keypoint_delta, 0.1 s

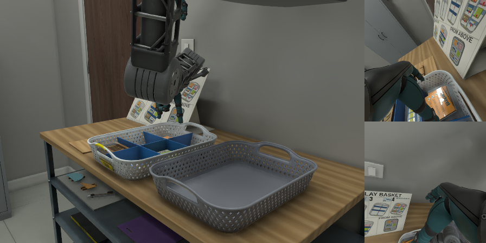R -56 -96 1184, -7 100 6, 99 6 14, 96, tips 15 -12 123, 21 106 124, 4 106 125, -13 107 122. L -45 256 1065, 0 100 -1, 76 -1 -65, 61, tips 15 5 125, 15 -98 126, 6 -43 74, -10 -40 66. Base. Camera 367, 0 25 97, 100 0 0

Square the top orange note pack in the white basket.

R500500500499500499499500499 L502525512504500500496500505t500501500i500500500m500500500r500500500 B500500500
